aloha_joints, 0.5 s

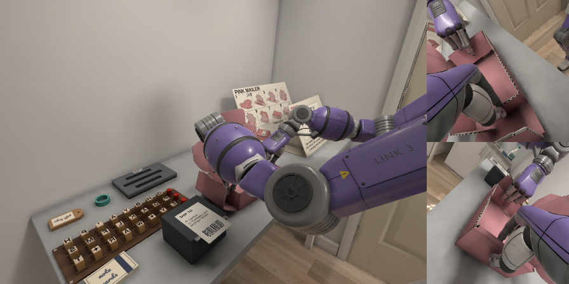R joints 53 23 -35 89 64 -66 -56, 514 -38 46, 20 11 -97, 15 98 14, 8, tips 15 32 123, 15 66 124, 7 45 63, -10 43 56. L joints 65 25 -34 72 65 -91 -72, 523 164 46, 3 20 -98, 9 98 20, 0, tips 15 -38 124, 17 -49 124, 6 -45 63, -10 -42 56. Torso joints 461. Base. Camera 177 614 449, 62 -68 -39, -73 -68 1
[1.132, 0.442, -0.593, 1.265, 1.127, -1.595, -1.262, 0.00, 0.015, -0.038, 0.124, 0.017, -0.049, 0.124, 0.006, -0.045, 0.063, -0.010, -0.042, 0.056, 0.922, 0.404, -0.608, 1.549, 1.123, -1.147, -0.969, 0.09, 0.015, 0.032, 0.123, 0.015, 0.066, 0.124, 0.007, 0.045, 0.063, -0.010, 0.043, 0.056, 0.461, 0.000, 0.000, 0.000]

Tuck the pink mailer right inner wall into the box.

[1.138, 0.439, -0.594, 1.258, 1.125, -1.595, -1.265, 0.00, 0.021, -0.076, 0.102, 0.025, -0.015, 0.101, 0.006, -0.046, 0.062, -0.011, -0.043, 0.056, 0.919, 0.393, -0.621, 1.499, 1.112, -1.133, -0.999, 0.00, 0.016, 0.041, 0.121, 0.016, 0.054, 0.122, 0.007, 0.045, 0.063, -0.010, 0.043, 0.056, 0.460, 0.000, 0.000, 0.000]
